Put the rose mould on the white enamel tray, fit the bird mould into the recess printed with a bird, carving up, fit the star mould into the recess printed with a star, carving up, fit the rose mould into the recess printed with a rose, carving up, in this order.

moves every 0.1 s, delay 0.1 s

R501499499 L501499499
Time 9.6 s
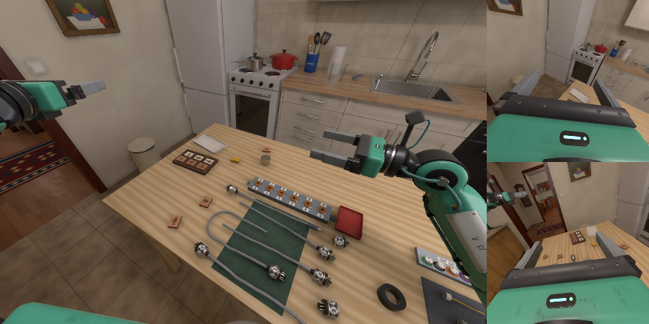C540 R547564344417507555556508583110e638619259 L401535363505511599600498496110e340551240

L503503501
L505509504499501500495
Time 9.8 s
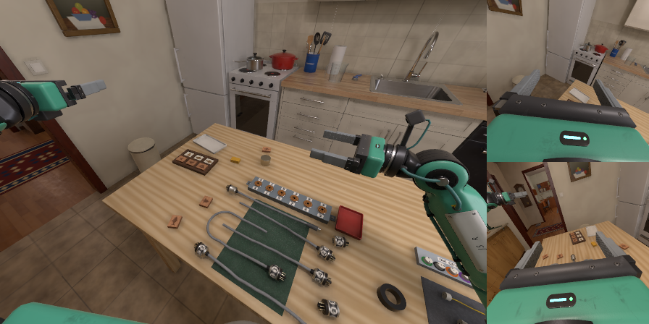C540 R547564344417507555556508583110e638619259 L401535363505511599600498496110e340551240

L510517508498502501500
L514526513497503501494
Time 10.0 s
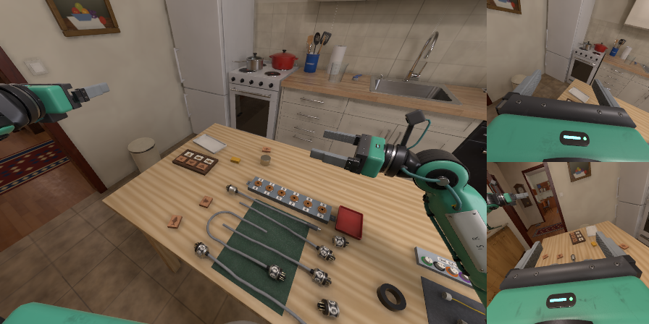C540 R547564344417507555556508583110e638619259 L402538365505512599600498495105e340551241

L518534517496504501500
L520539520495505502493
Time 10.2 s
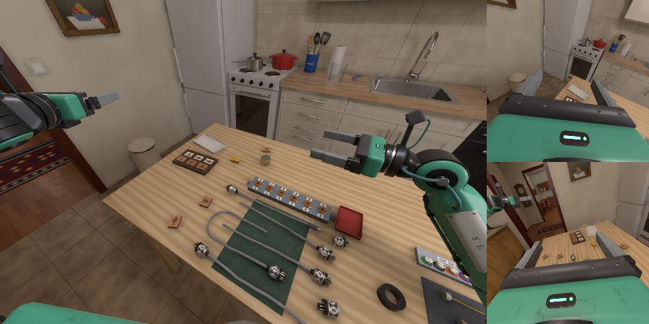C540 R547564344417507555556508583110e638619259 L406545368508515599600499492099e340553245

L522541520494505502500
L523542520493506502494
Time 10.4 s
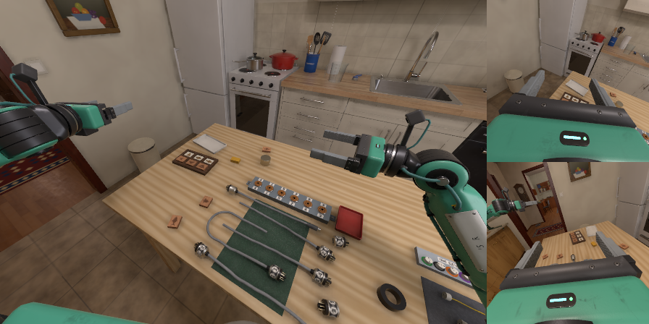C540 R547564344417507555556508583110e638619259 L410554373511519598599500488092e340555251

R500499498 L523543520493506502500
L522543520494505502495
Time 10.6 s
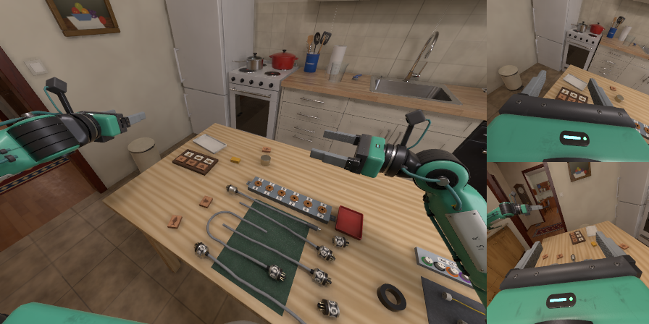C540 R547564344417507555556508583110e638619259 L415563378516524596599500484086e340559258

L522542520494505502500
L522542520494506502494
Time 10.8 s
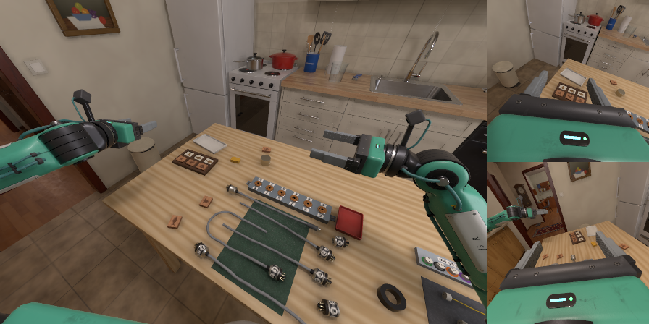C540 R547564344417507555556508583110e638619259 L420573382519529594598501480081e342564265

L522542519494506502500
L522543519494505502494e512520529
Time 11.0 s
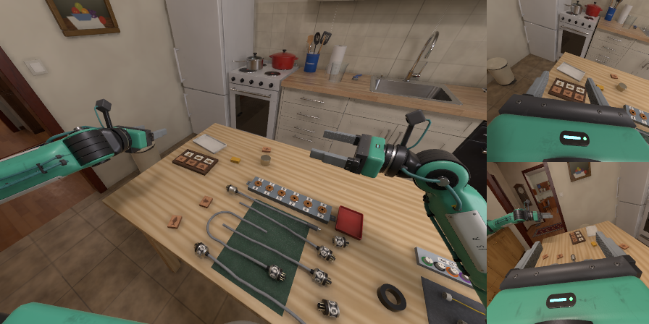C540 R547564344417507555556508583110e638619259 L424582387523533592597501476075e344569271

L522542519494505502500
L522542519495505502493
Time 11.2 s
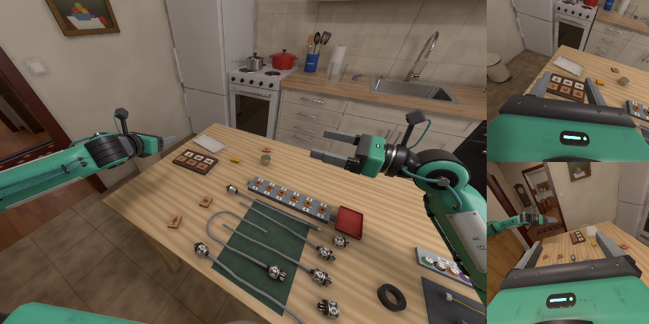C540 R547564344417507555556508583110e638619259 L429592391525538589596502472069e346573277

L522543518494506502500
L522543518493506502495
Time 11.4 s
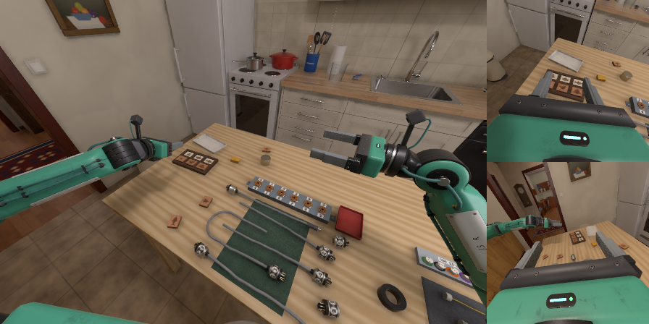C540 R547564344417507555556508583110e638619259 L434601395528542586595502468062e349577283

L521543518493506502500
L521543518494506502496
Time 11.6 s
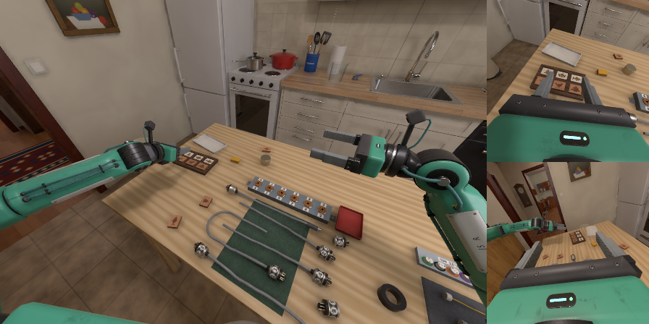C540 R547564344417507555556508583110e638619259 L439611400532547582593501463057e353581289

L520539517495505501500
L517533514496504501500
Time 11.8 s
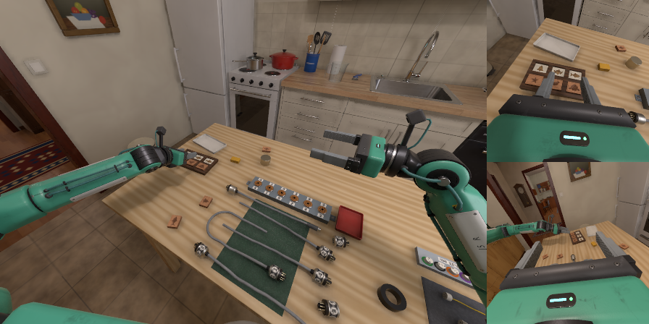C540 R547564344417507555556508583110e638619259 L443620404535551579591501459053e357585294

L513525510497503501500
L508516507498501501500
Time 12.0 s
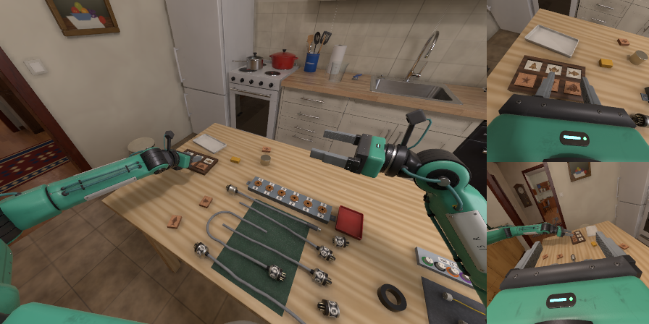C540 R547564344417507555556508583110e638619258 L446627407537553576590500457053e361588298

L505509503
hold
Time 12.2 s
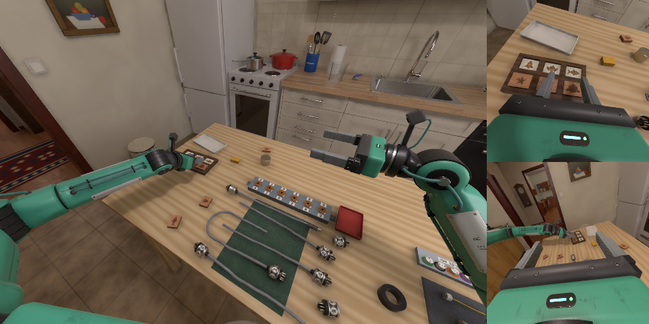C540 R547564344417507555556508583110e638619258 L448631408537555575590500456053e363590300

L500499499500500500500
hold
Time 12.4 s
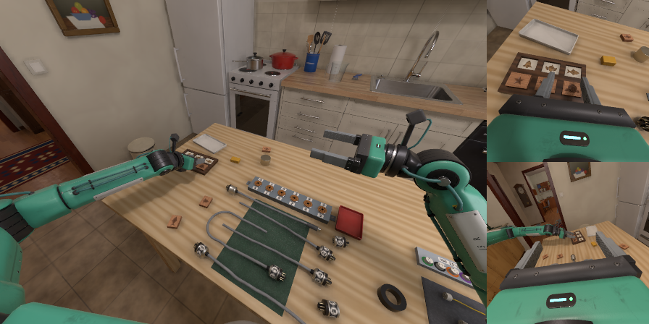C540 R547564344417507555556508583110e638619258 L448631408537555575590500456053e363590300

hold
L503502498500501500500
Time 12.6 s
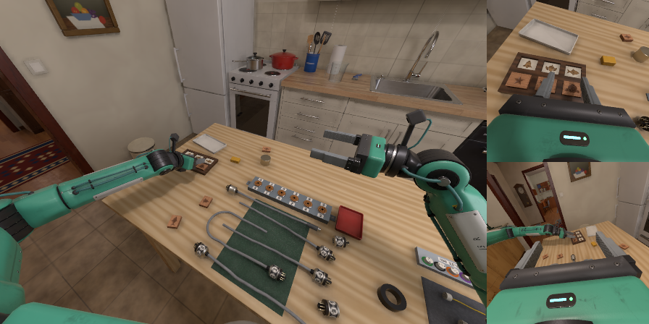C540 R547564344417507555556508583110e638619258 L448631408537555575590500456053e363590301

L509506496
L511511495499501501500
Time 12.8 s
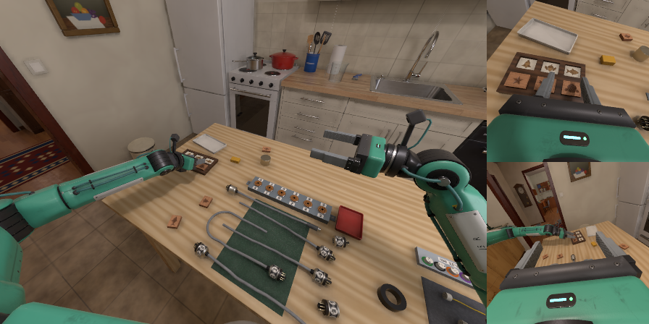C540 R547564344417507555556508583110e638619259 L449632408537555575590500455053e363590301

L508513496
L504512497
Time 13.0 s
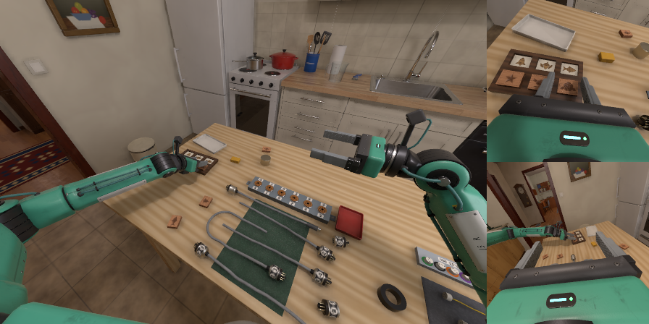C540 R547564344417507555556508583110e638619258 L451635407537556574589500455053e365592301

L501510498
L500506499
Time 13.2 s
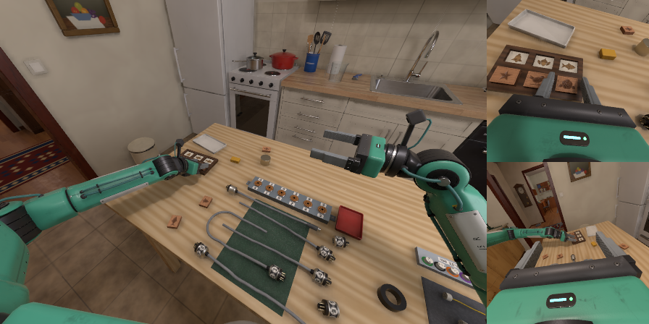C540 R547564344417507555556508583110e638619258 L452637407537556574589500455053e365593301

hold
hold
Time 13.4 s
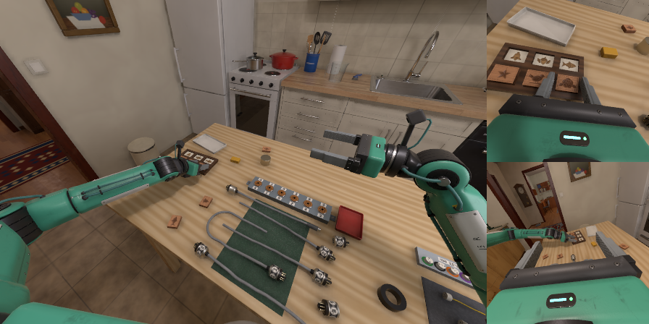C540 R547564344417507555556508583110e638619258 L452639407537556574589500455053e366594301

L500499499500500500485
hold
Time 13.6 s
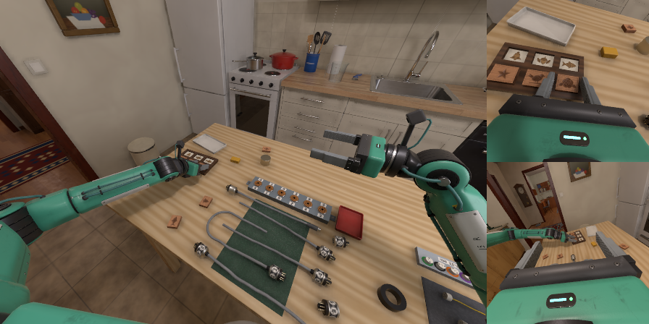C540 R547564344417507555556508583110e638619258 L452639407537556574589500455053e366594301

hold
hold
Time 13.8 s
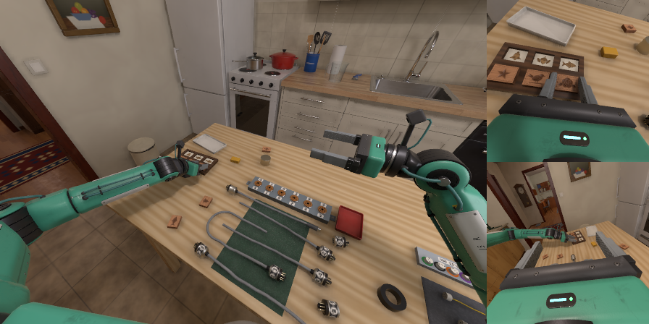C540 R547564344417507555556508583110e638619258 L452639407537556574589500455044e366594301

L500499499500500500493
L500499499500500500504
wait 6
L500498499
L500498498
hold
